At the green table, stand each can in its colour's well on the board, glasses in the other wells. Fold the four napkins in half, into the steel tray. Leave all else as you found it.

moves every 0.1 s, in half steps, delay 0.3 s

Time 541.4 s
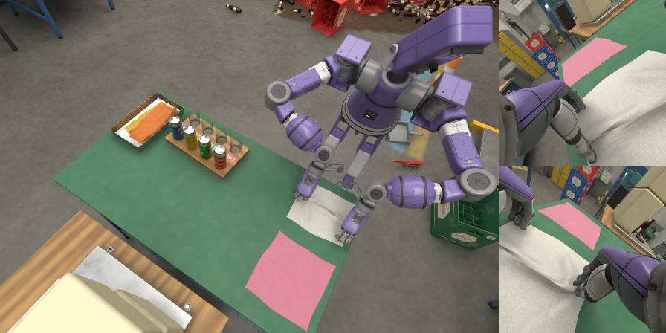C558 R573749370500600500446500416000t513534624i525545624m503549626r488547621e538681446 L609754338499600498554503584073t507511622i520423625m504423625r488422621e694678352

L500504500500500500500
hold
hold
L500506500
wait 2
Li500491500m500492500r500492500
Li500492500m500491501r500491501
Li500491500m500491501r500491500
Li500492500m500491501r500491500
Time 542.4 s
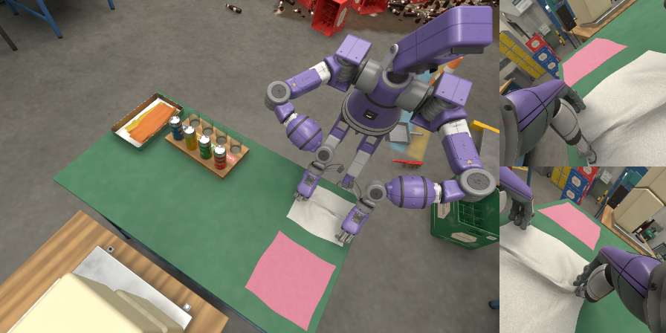C558 R573749370500600500446500416000t513534624i525545624m503549626r488547621e538681446 L609754338498600497554503584074t507512622i520424625m504423625r488422621e694678352

L500504500i500494500m500491501r500491499
Li500495500m500491501r500491499
Lm500491500r500491499
Li500497500m500491500
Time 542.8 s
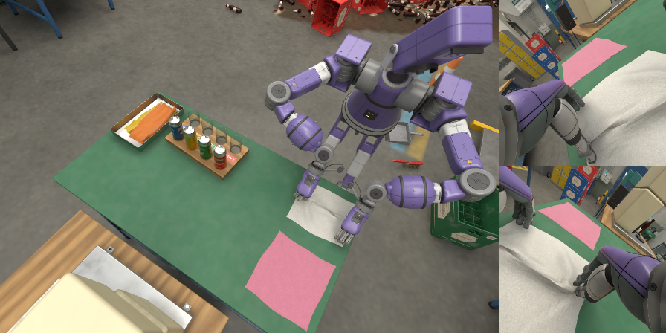C558 R573749370500600500446500416000t513534624i525545624m503549626r488547621e538681446 L609754338499600497554503584081t507511622i520414625m504417625r488410622e694678352

Lm500491500r500496500
Li500498500m500491500r500497500
Li500498500m500491499r500497500
Lm500491499r500497500
